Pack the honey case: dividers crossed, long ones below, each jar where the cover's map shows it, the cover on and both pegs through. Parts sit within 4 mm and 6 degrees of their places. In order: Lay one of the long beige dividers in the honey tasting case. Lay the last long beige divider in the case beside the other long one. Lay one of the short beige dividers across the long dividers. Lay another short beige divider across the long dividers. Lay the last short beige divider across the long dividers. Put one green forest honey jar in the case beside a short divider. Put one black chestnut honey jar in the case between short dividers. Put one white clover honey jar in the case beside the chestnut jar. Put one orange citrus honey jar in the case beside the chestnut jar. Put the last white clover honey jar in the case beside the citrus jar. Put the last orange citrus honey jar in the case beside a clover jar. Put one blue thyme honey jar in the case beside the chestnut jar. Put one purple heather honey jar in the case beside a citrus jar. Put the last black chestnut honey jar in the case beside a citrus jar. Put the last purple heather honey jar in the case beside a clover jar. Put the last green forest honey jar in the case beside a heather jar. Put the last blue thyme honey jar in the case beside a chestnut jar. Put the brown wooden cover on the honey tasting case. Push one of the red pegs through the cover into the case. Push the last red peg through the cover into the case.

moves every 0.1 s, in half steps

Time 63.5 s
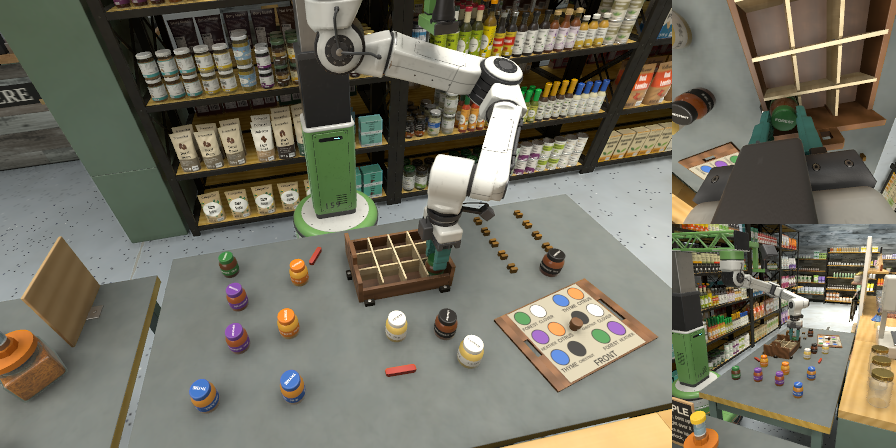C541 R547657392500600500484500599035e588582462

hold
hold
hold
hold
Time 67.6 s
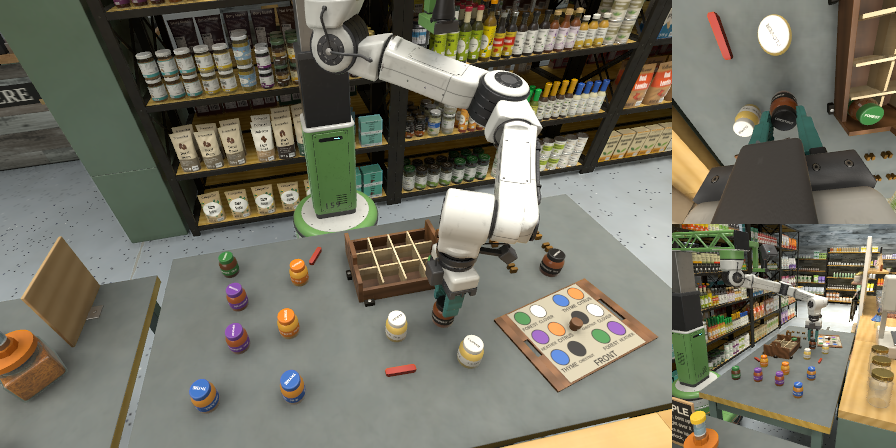C541 R544651357500600500484500599035e579578432

R450454583e525482544
R444466594e521490546
R443472597e517494543
R441476598e516494539
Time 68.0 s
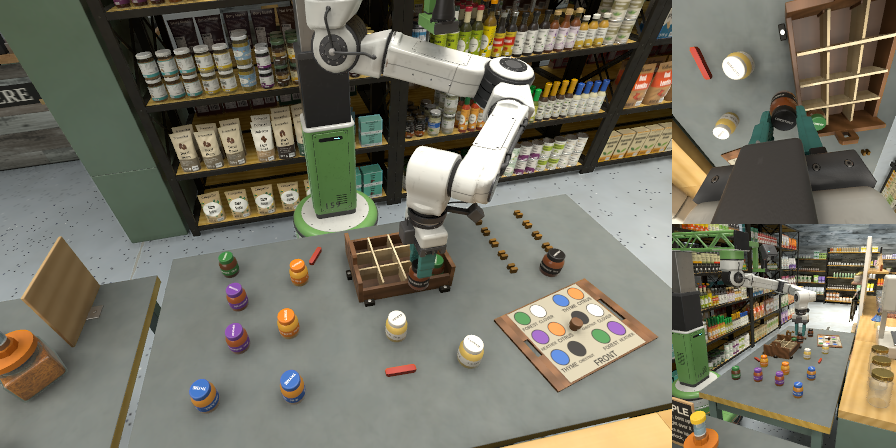C541 R534642375500600499484501599035e584575442

R443478597e511496532
R446484589e509500527
R454490577e506504521
R468500554e501510513
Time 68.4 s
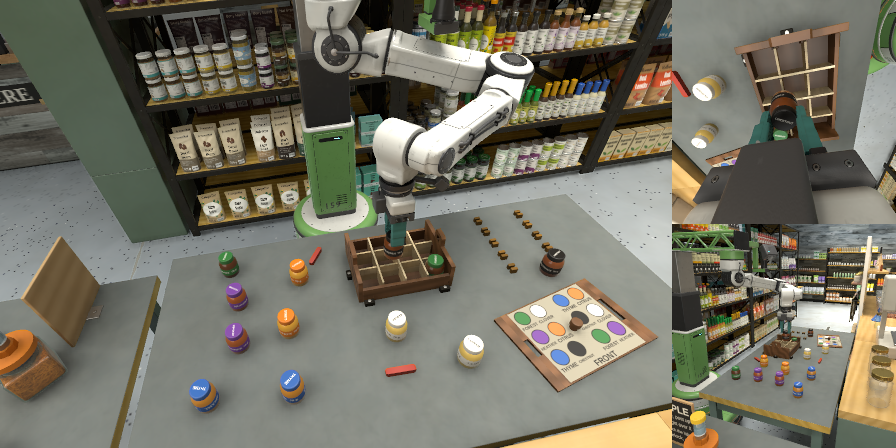C541 R523638394500600499484501599035e586575448

R480508530e500508504
R490508513
hold
hold
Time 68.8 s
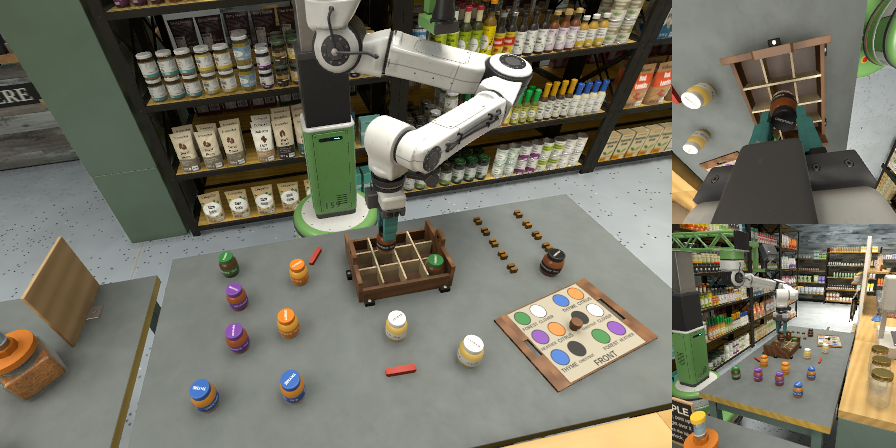C541 R519640400500600500484500599035e586576448

hold
hold
R500510500
R502522499
R502530499
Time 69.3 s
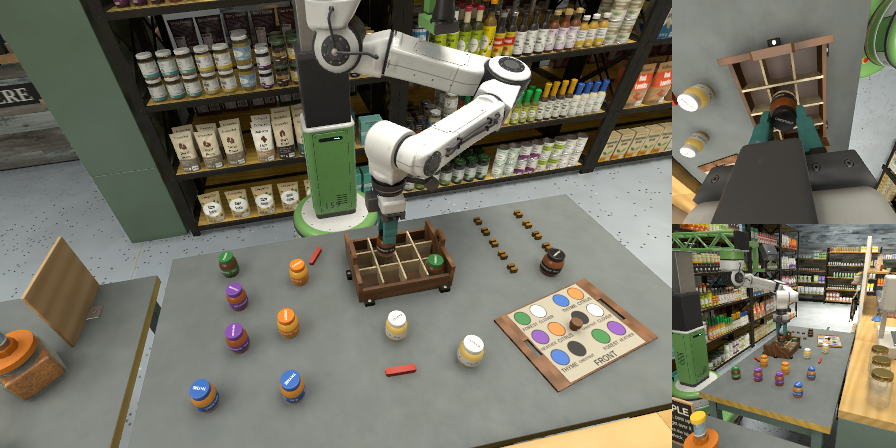C541 R519642400500600500484500599035e586578449

R501534502
R501538502
R500538500
R500538500
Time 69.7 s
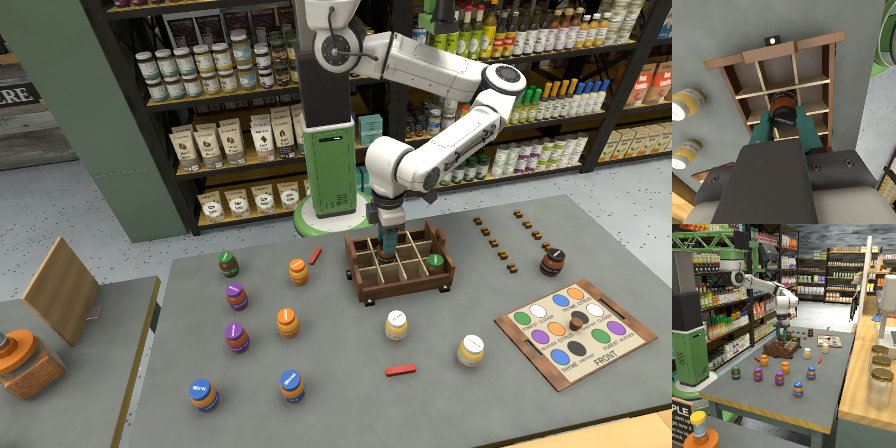C541 R520651400500600500484500599035e585582450

R498536501
R498526501
R500516500500500500510
R500508500500498500507
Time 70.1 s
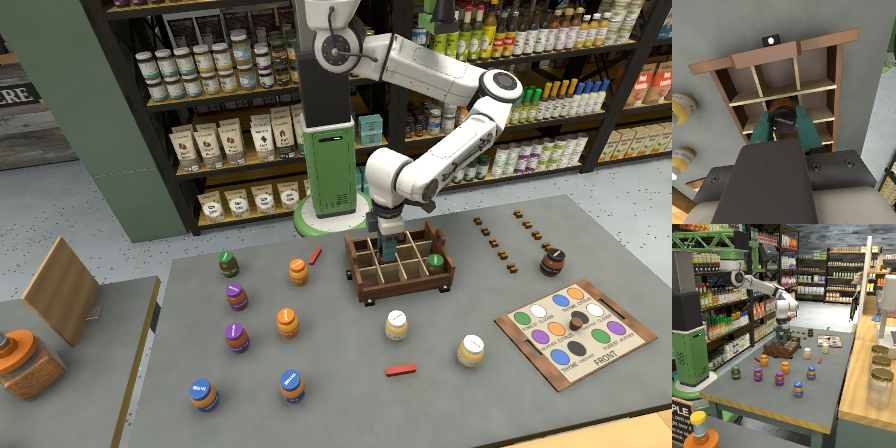C541 R520657400500600500483500599035e584586450

R500502500
R500498500500500500500
hold
hold
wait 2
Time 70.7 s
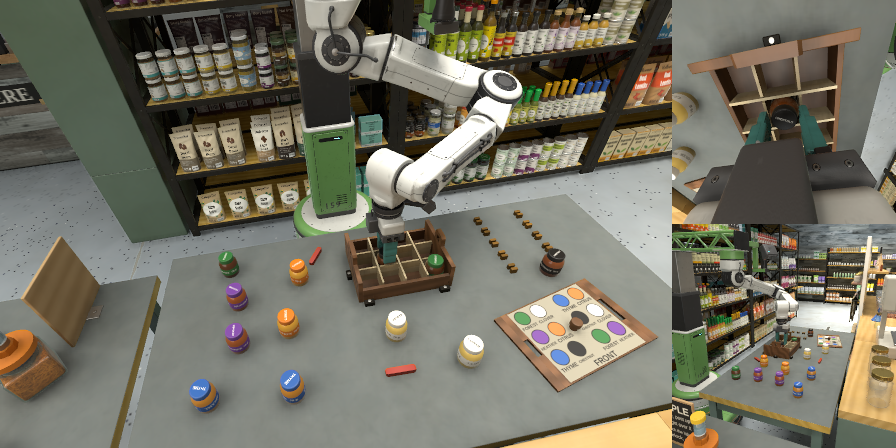C541 R520657400500600500483500599042e584586450

R500488500
R499474498500500500512
R500464485
R500460468
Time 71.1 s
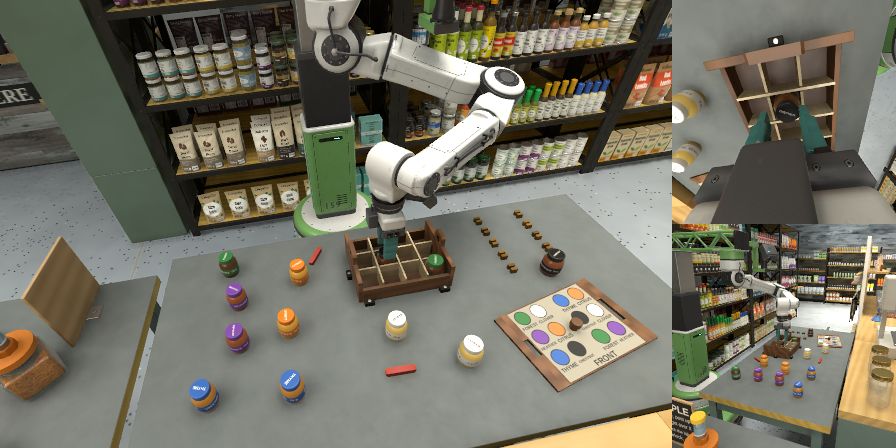C541 R520652399500600500483500599042e584584449

R501470439
R502482415
R500494400e476490430
R501498398
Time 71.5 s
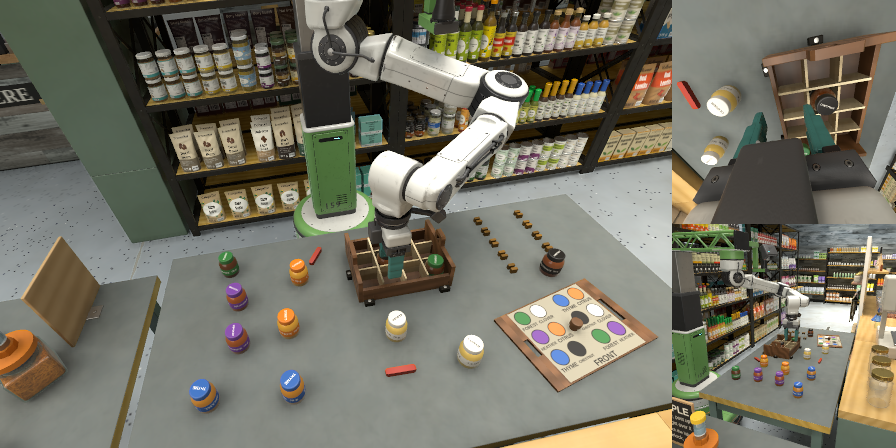C541 R520648380500600501483499599054e581581437

R501498398
R503500402
R500504411
R500508426
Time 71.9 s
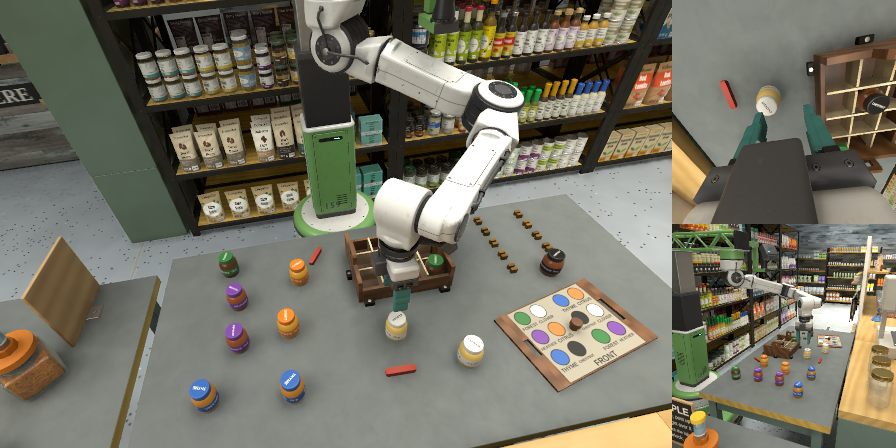C541 R520648360500600501483499599054e574581424

R502512452e478500468
R501514476e489500485
R501510491
hold
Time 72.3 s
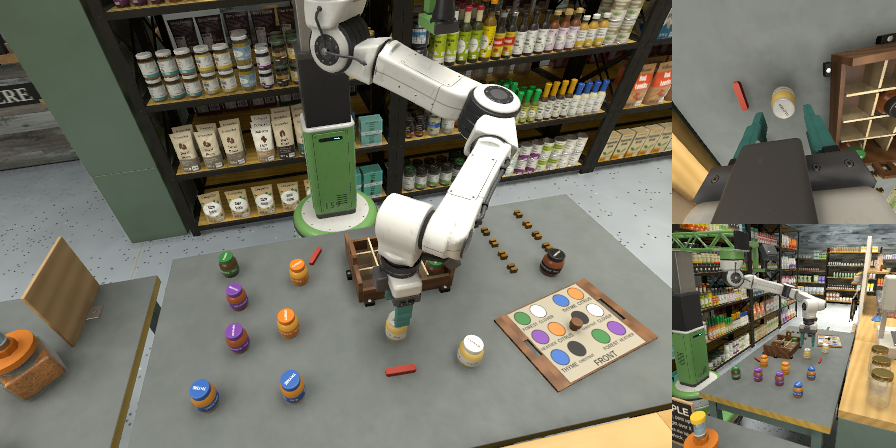C541 R520651355500600500483500599054e570581419

hold
hold
hold
R502510499
R502520499
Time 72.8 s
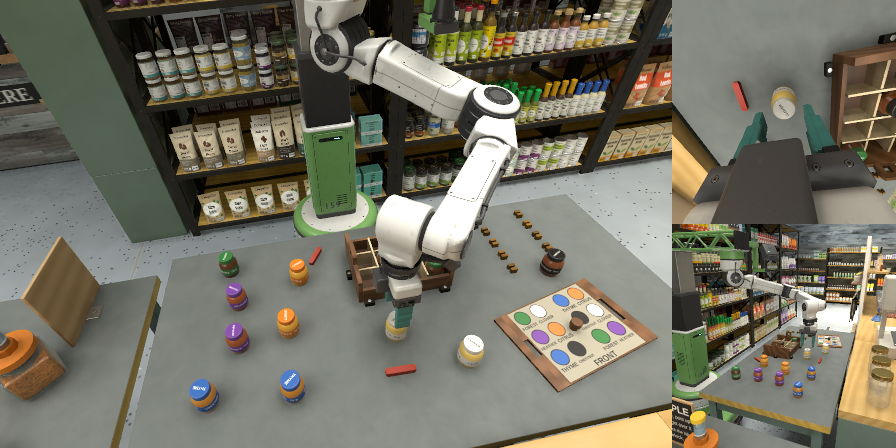C541 R520652355500600500483500599054e570581419

R502530499
R502534499500500500460
R502528499500500500460
R500518500500500500460
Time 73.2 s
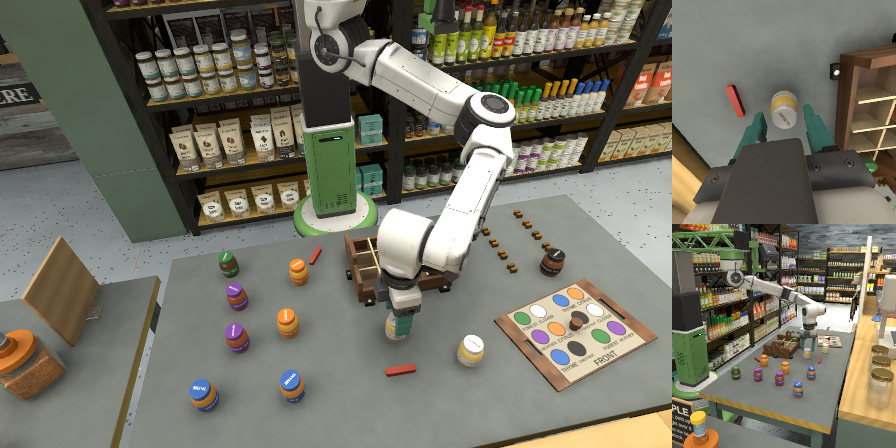C541 R520658355500600500483500599053e569585420

R500508500
R501504502500500500460
R501500502500500500460
hold
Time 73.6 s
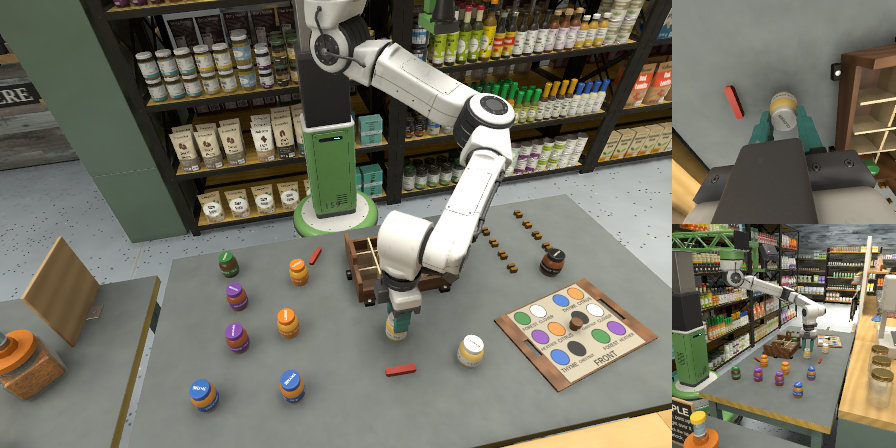C541 R520659355500600500483500599035e569586420

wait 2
R500484500
R497466503
R493444520e516470507
R486430540e524464516
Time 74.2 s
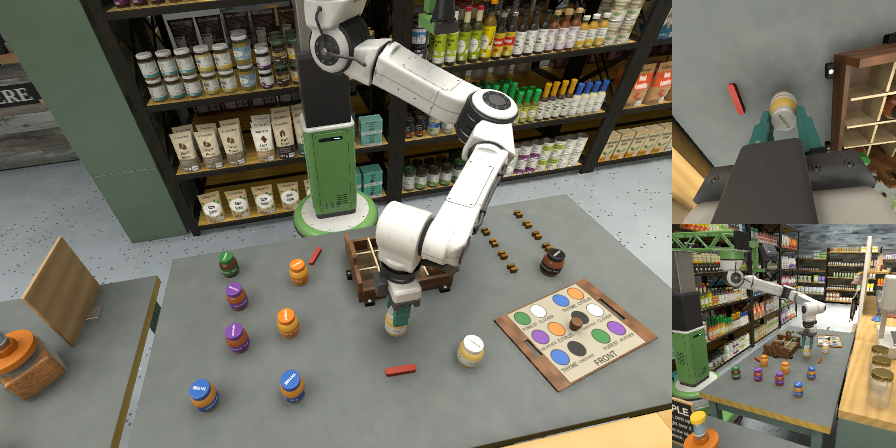C541 R520653356500600500483500599035e571583421

R480428567e531464528
R472436585500500500500e531470535
R470442595
R468442595
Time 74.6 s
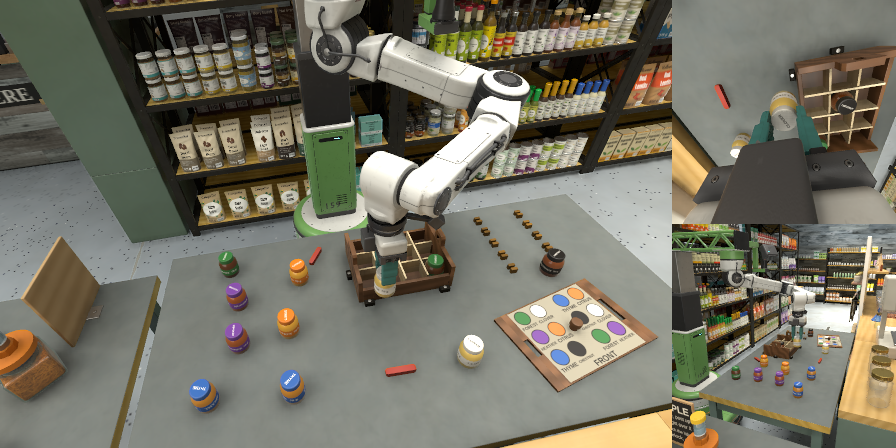C541 R516641370500600499483501599035e577576427

R468444595
R467450594
R472468585e512488519
R476488568e508496514
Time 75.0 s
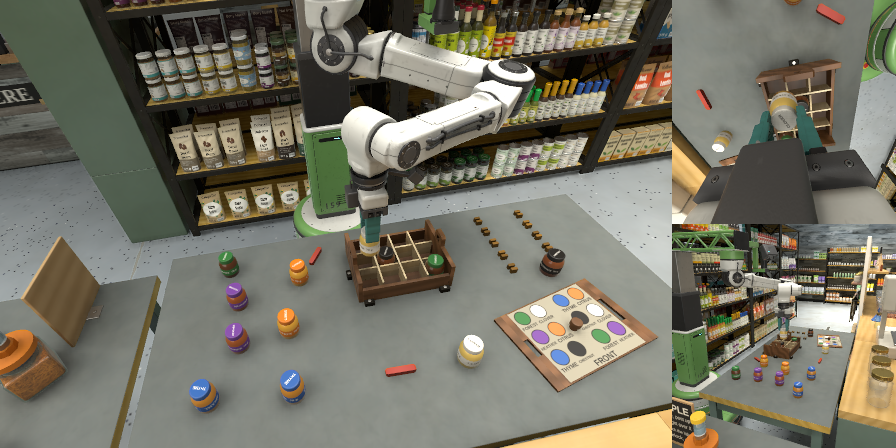C541 R509630392500600499483501599035e581573432

R485508543e507506512
R491518521
R499514507500502500500
hold
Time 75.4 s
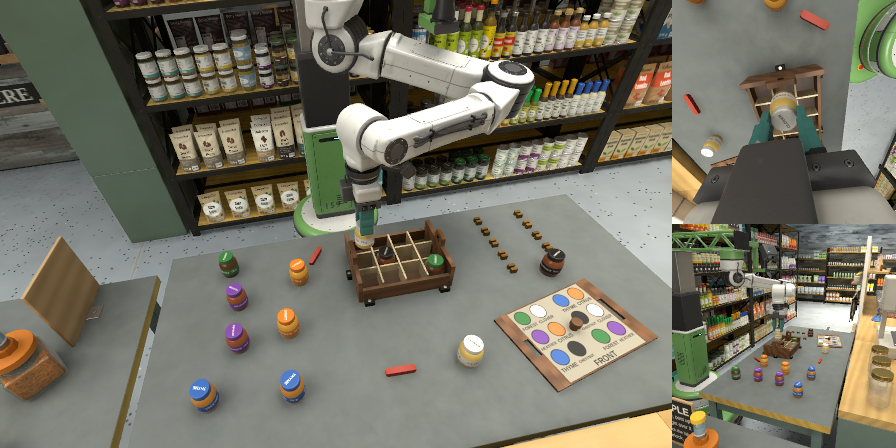C541 R507632398500600500483500599035e581575434

R500498500500500500500
hold
R498500501
R498510501
R497524499
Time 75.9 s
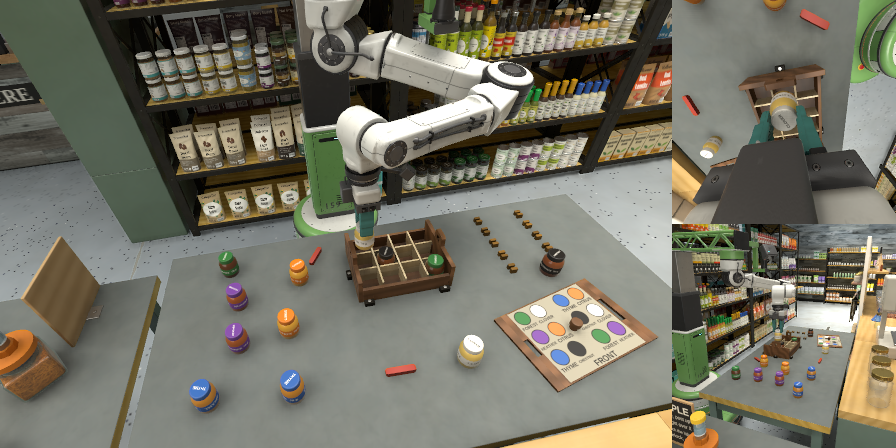C541 R507634398500600500484500599035e581575434

R499538498
R500548500
R501550502
R500546500
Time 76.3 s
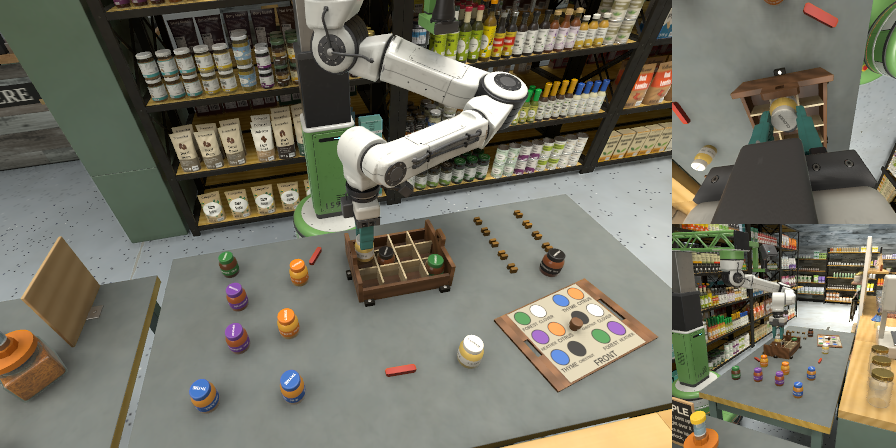C541 R507644398500600500484500599035e580581435

R500540500
R500538500
R500538500
R500538500
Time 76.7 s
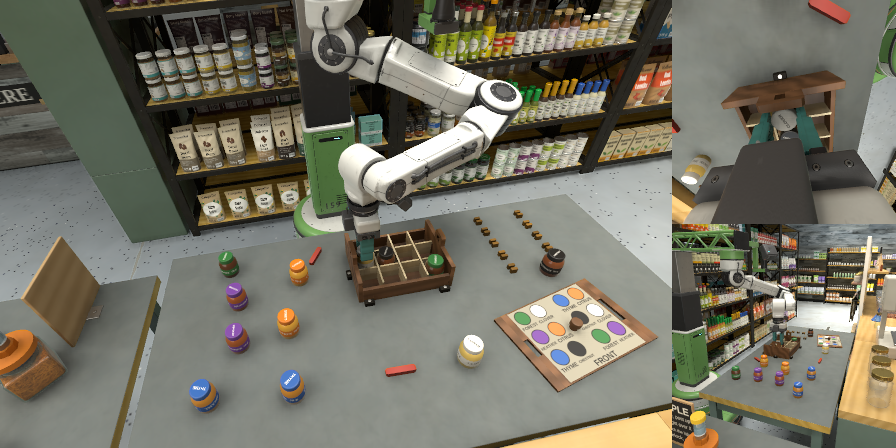C541 R507652398500600500484500599035e579586437

R501530502
R500520500500500500510
R498510501500500500507
hold
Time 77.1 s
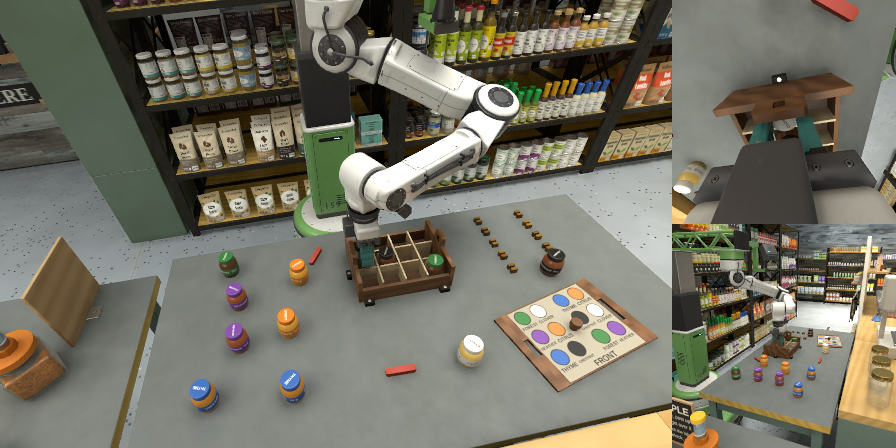C541 R507657398500600500483500599035e578589438

hold
hold
R500500500
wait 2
R500486500
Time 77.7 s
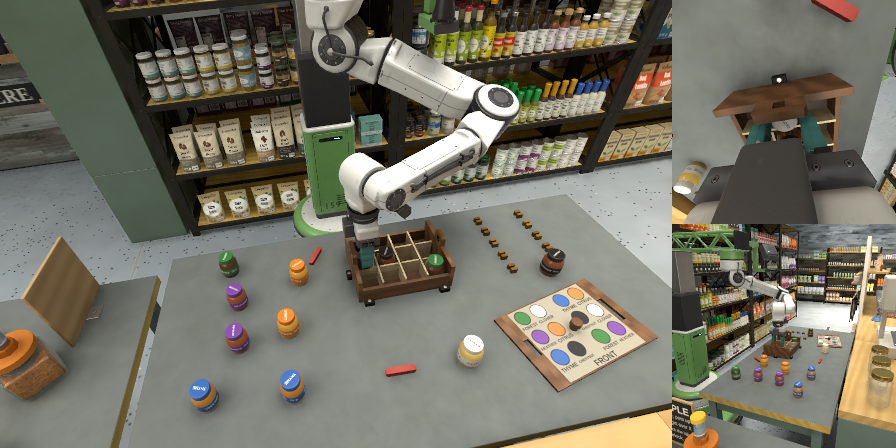C541 R507657398500600500483500599042e578589438

R500468500
R494442500
R480426499500500500512e498462468
R458430498
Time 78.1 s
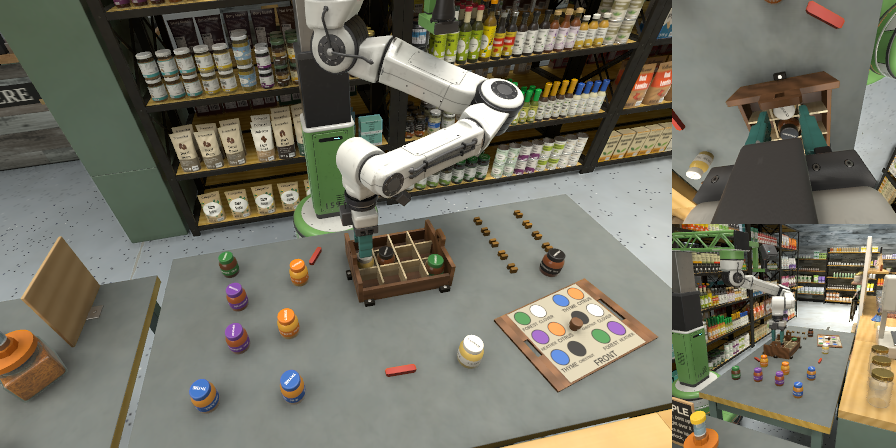C541 R505646398500600500483500599042e579583434

R435448494
R413478493
R400506493
R396524493
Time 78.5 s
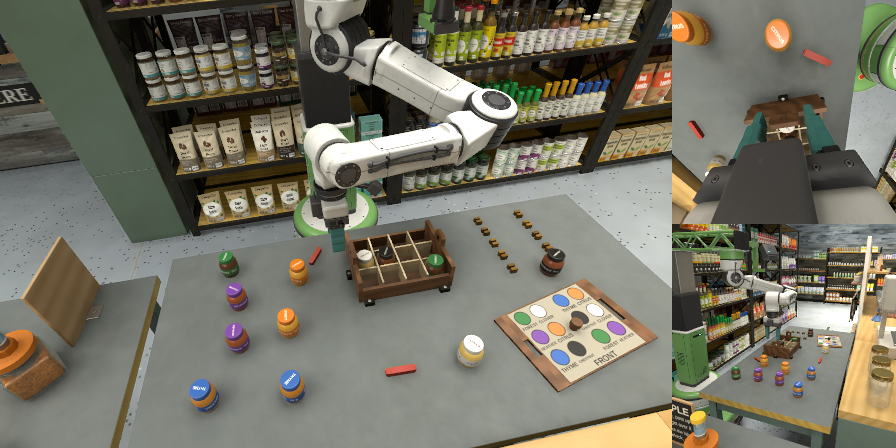C541 R491640397500600500483500599054e568584418

R397530492
R411532493e421528439
R426532494e434522456
R452528498
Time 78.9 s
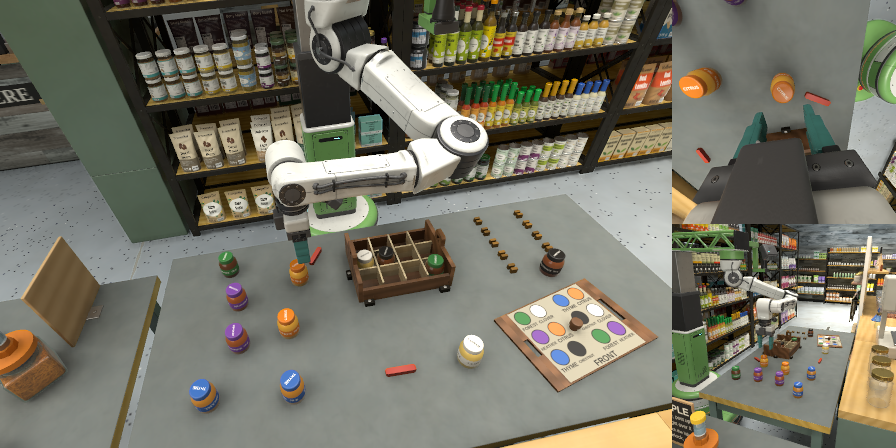C541 R469648395501600500483500599054e551591404

R476522499
R491512499
hold
hold
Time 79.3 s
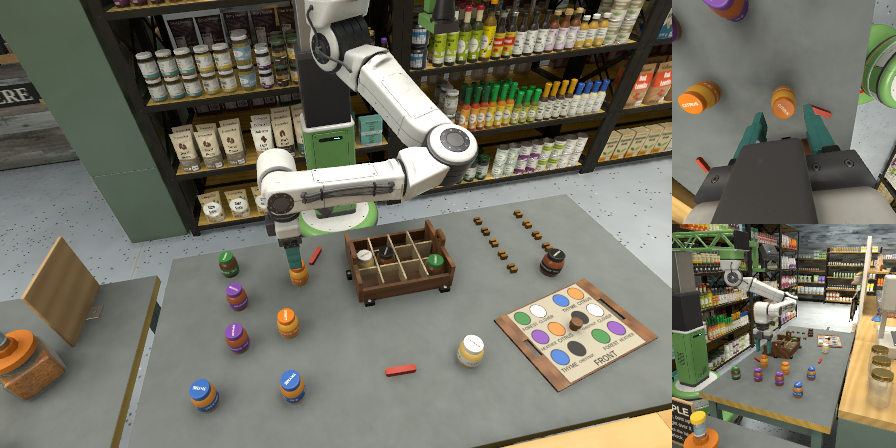C541 R466651395500600500483500599054e548593403

hold
hold
R500510500
R500520500
R500530500
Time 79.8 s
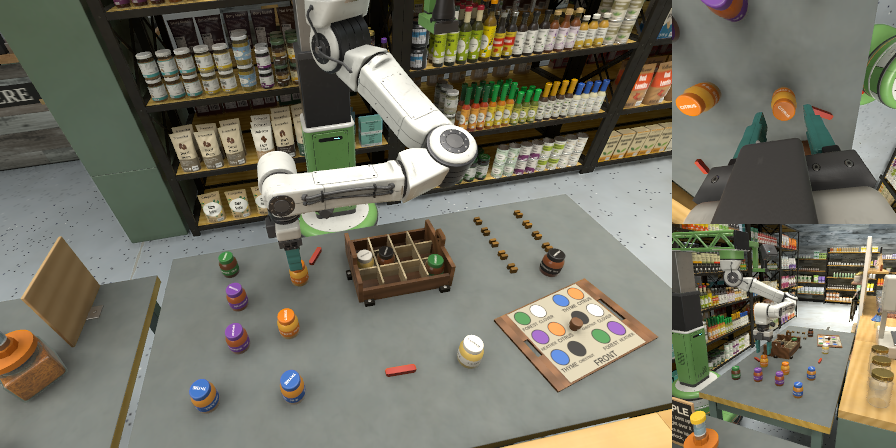C541 R466652395500600500483500599054e548594404

R502534499500500500460
R499530498500500500460
R500518500500500500460
R500508500
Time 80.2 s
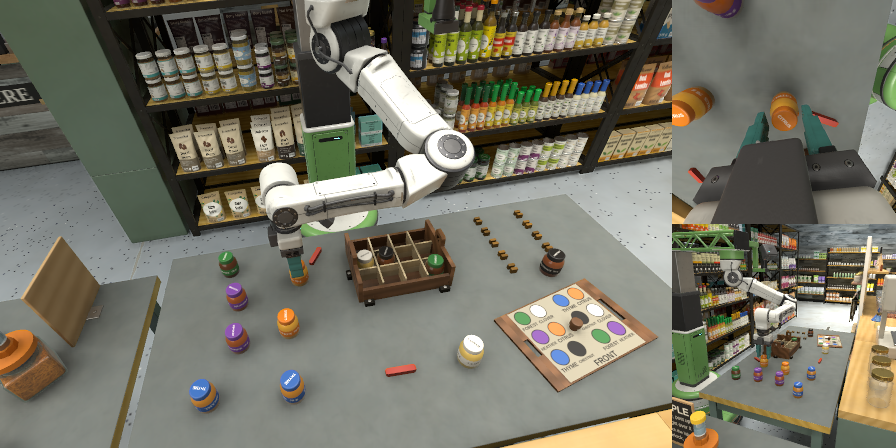C541 R466659395500600500484500599044e547597405

R500502500500500500460
R500500500500500500464
hold
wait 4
R500484500
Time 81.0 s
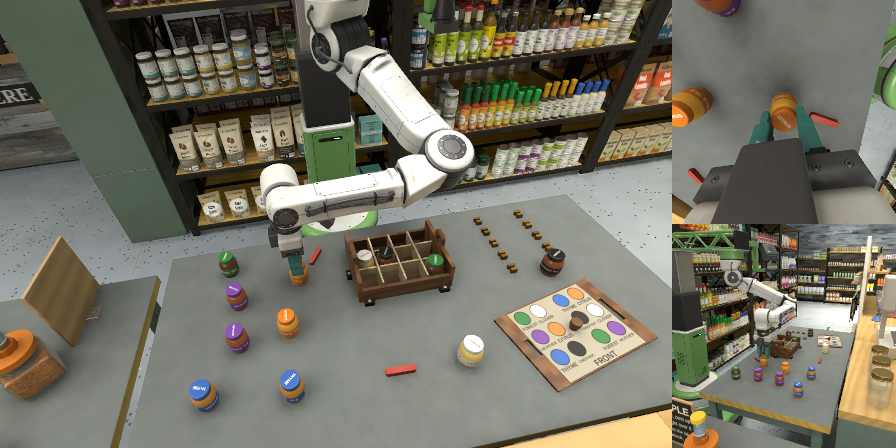C541 R466659395500600500484500599035e547597405

R502464499
R507432501
R517408504e519452488
R541400505e542444502
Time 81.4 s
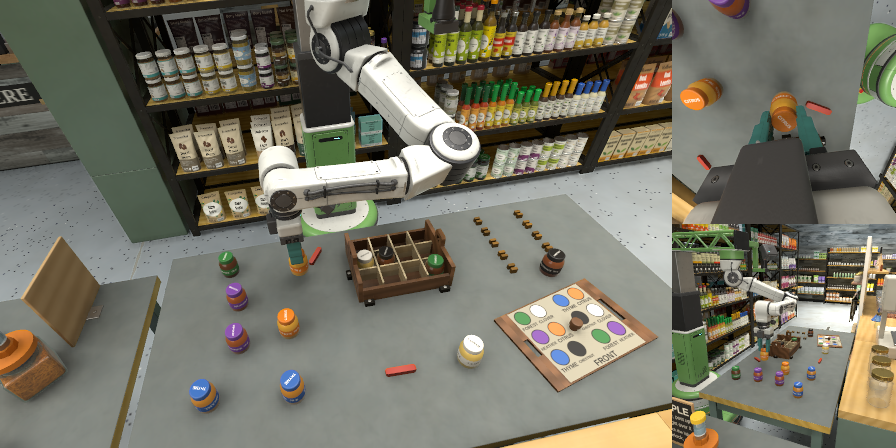C541 R467647395500600500484500599035e549591404

R564408508e559446523
R585430513e579456550
R600450513e590464573
R611472513e593472594
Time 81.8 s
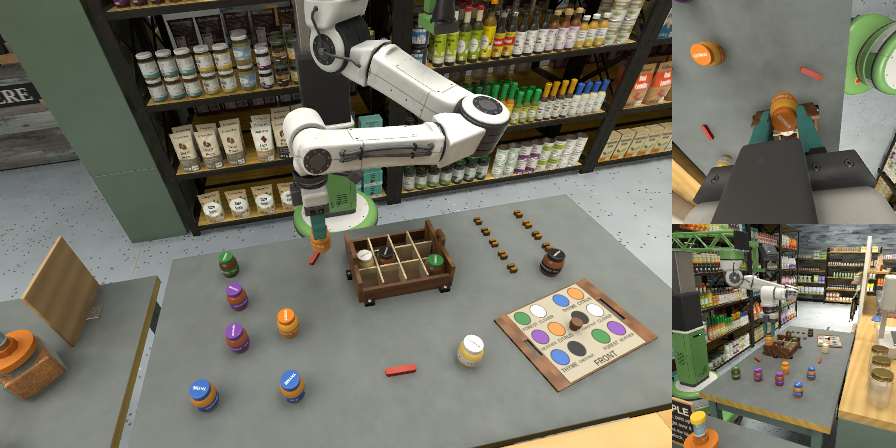C541 R481632397500600500484500599035e565581413

R614486514e588480609
R615496516500500500500e579480619
R616500515
R616506515
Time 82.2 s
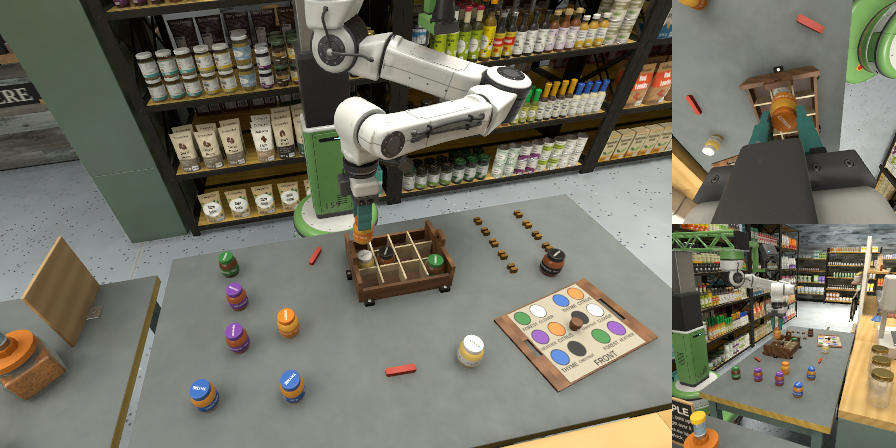C541 R509630400500600500484500599035e582577438

R613512512
R600524511
R579536509
R546538507
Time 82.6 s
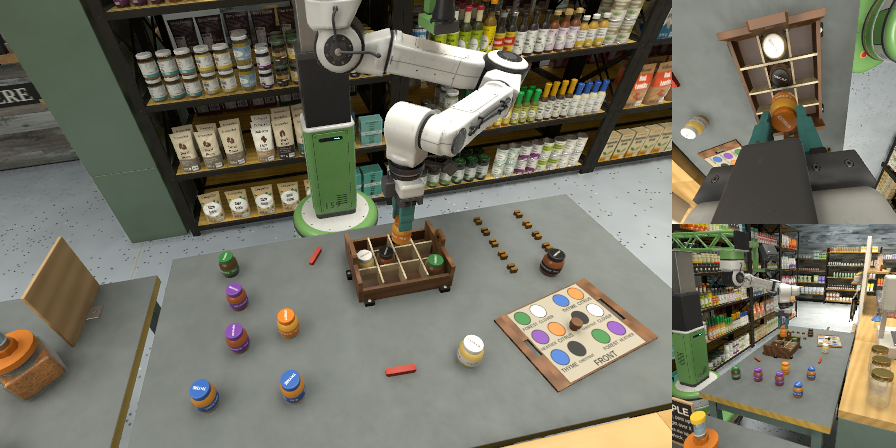C541 R528634402500600500484500599035e589577460

R519530503
R504516500
hold
hold
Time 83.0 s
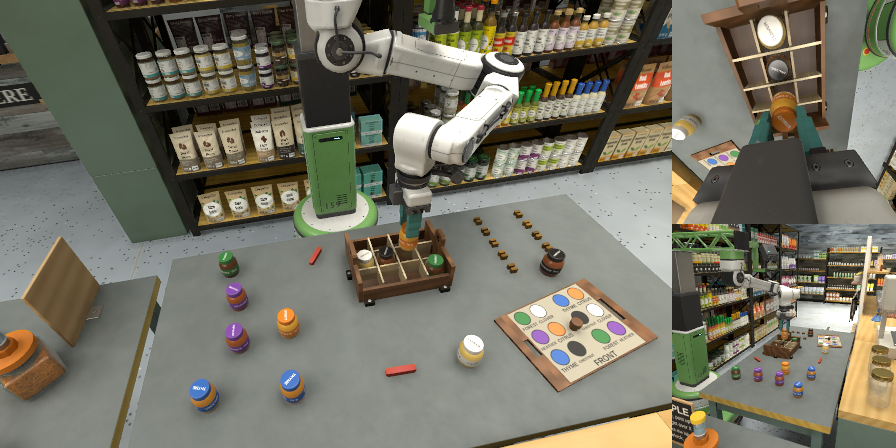C541 R532640402500600500484500599035e588579463

hold
R498506501
R496518500
R497530499
R500536500
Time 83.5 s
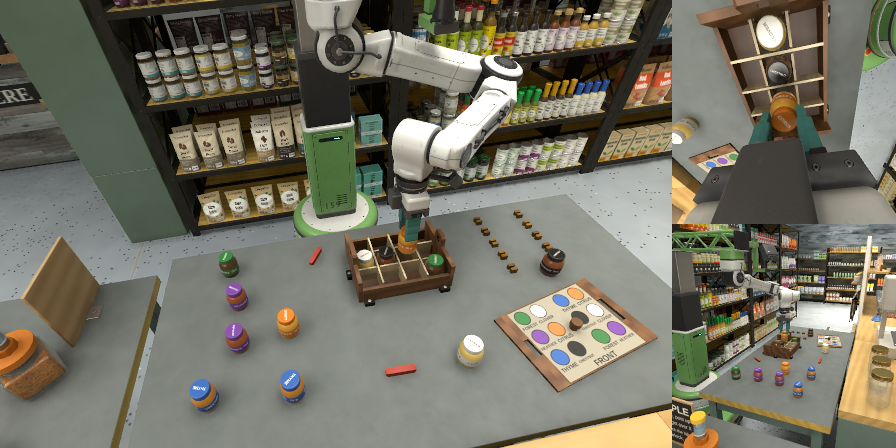C541 R532644402500600500484500599035e588582463

R501538502e494516502
R498538501e496514502
R500538500
R500536500
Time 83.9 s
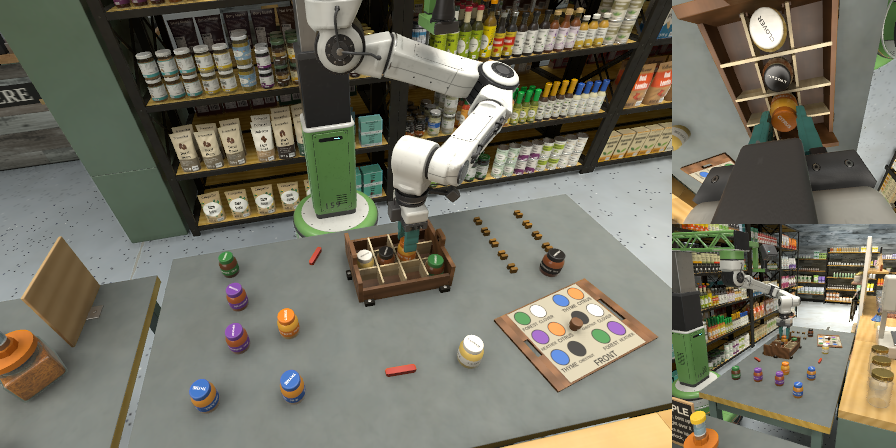C541 R532652402500600500484500599035e587585463

R500528500
R498518501500500500510
R501508502500500500507
R500502500
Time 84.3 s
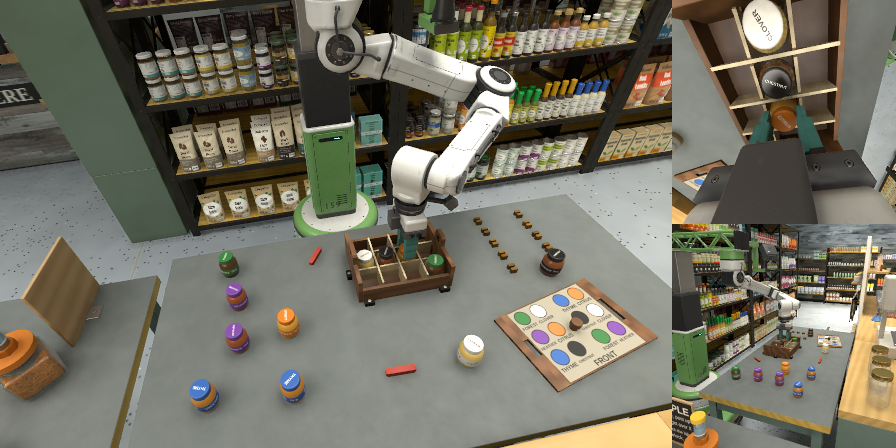C541 R532657402500600500484500599035e586588464

R500500500
hold
hold
hold
hold
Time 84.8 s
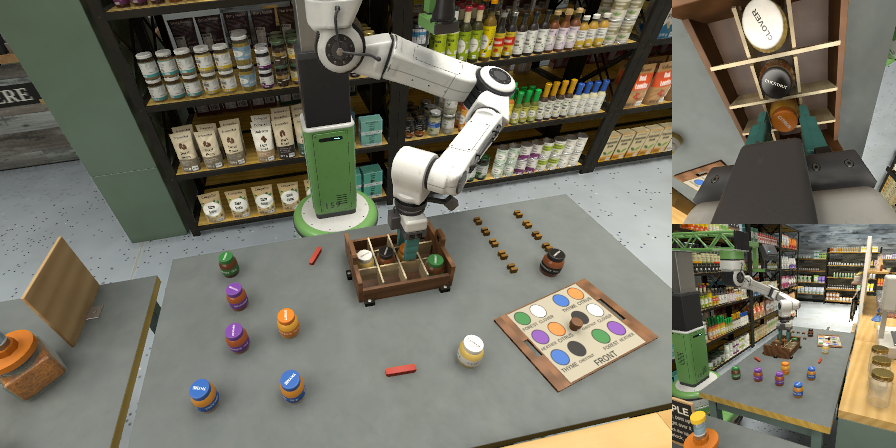C541 R532657402500600500484500599042e586588464

R500484500
R501468497500500500512
R509458479
R516458455
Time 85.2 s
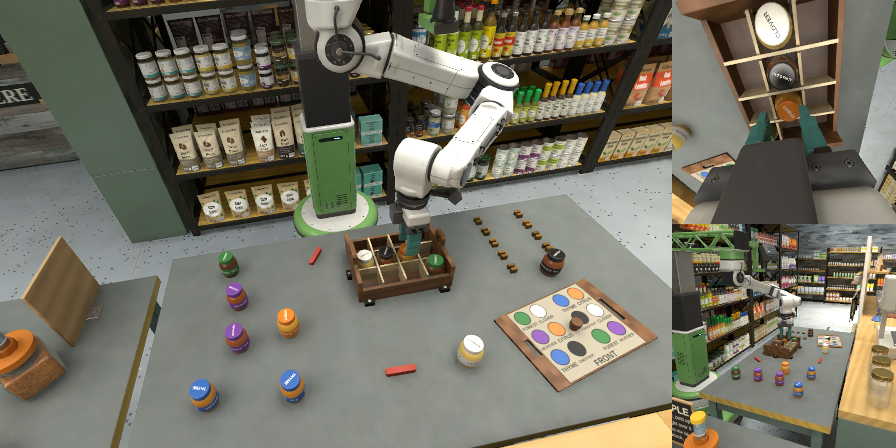C541 R533651399500600500484500599042e587585463

R526472427
R534486404
R538496393
R540498391e482488425
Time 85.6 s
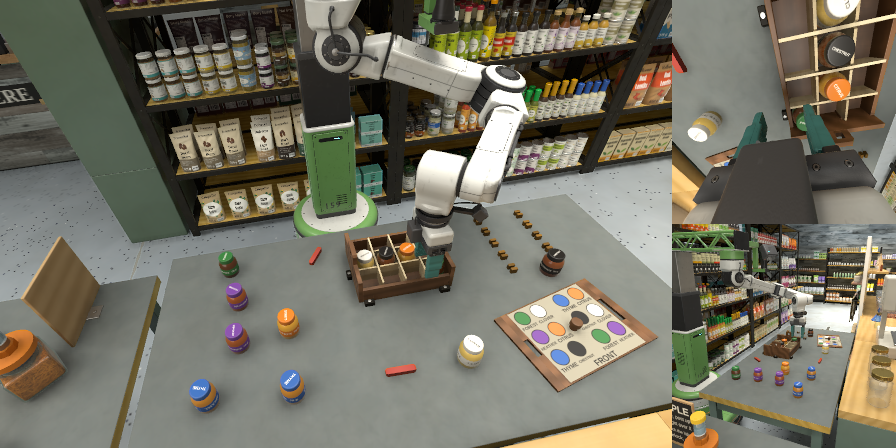C541 R540648379499600500484500599054e585583450

R540500391e480486424
R540498391
R538500392
R538500393
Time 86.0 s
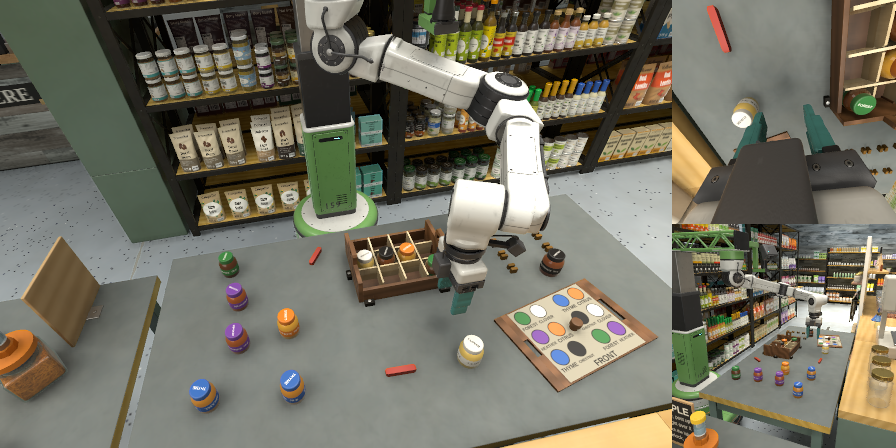C541 R547648359499600500484500599054e580580434

R535504401
R532506414e462490433
R521512442
R513516469
